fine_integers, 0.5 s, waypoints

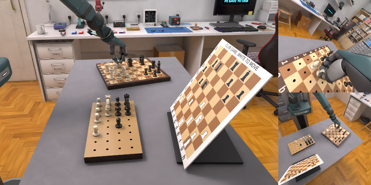R 558 395 906, 0 0 -100, 80 60 0, 6, tips 15 36 124, 24 56 125, 6 57 125. Camera 675 -660 1274, -1 89 -46, 100 1 0
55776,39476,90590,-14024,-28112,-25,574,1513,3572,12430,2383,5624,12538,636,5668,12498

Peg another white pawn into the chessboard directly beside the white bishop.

55772,39484,90277,-14046,-28116,-14,0,1596,3978,12329,2331,5346,12438,630,5548,12445
